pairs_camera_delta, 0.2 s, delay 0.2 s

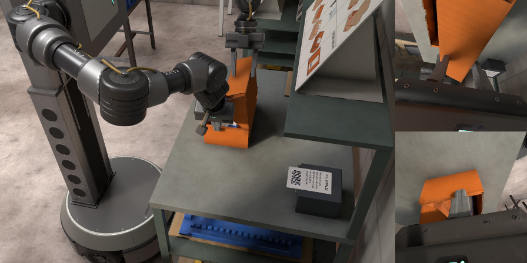R 61 -15 1226, 12 45 89, -98 -11 19, 0. L 140 -180 1217, -2 97 26, 97 8 -23, 48. Base. Camera 1725, -4 -74 -67

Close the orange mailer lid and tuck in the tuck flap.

R: position x=+0 y=+4 z=+3 rotation rx=-0.3 ry=-0.2 rz=+0.3 | L: position x=-37 y=+15 z=+26 rotation rx=-3.0 ry=+8.5 rz=-8.8 grip=-2 | base forward=+0 left=+0 turn_left=+0.0
